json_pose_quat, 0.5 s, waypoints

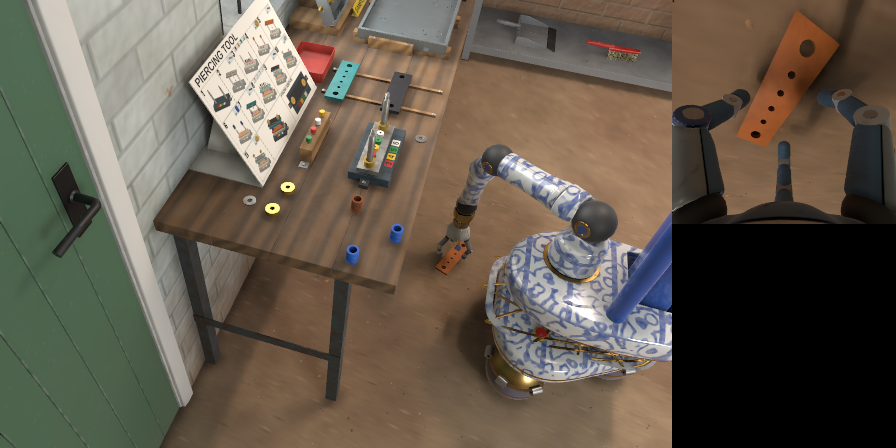R 366 -302 41, 0 0 -100, 92 -38 0, 86, tips 0 -51 147, 44 25 147, -44 26 147. Base. Camera 474 1167 1745, 16 -64 -75, -96 -29 5
{"arm": {"position": [0.366, -0.302, 0.041], "rotation": [0.000, -0.832, -0.555, 0.001], "gripper": 0.086, "thumb": [0.000, -0.051, 0.147], "index": [0.044, 0.025, 0.147], "middle": [-0.044, 0.026, 0.147]}, "base": [0.000, 0.000, 0.000]}

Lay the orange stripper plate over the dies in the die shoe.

{"arm": {"position": [0.364, -0.303, 0.029], "thumb": [0.000, -0.052, 0.147], "index": [0.045, 0.025, 0.147]}}
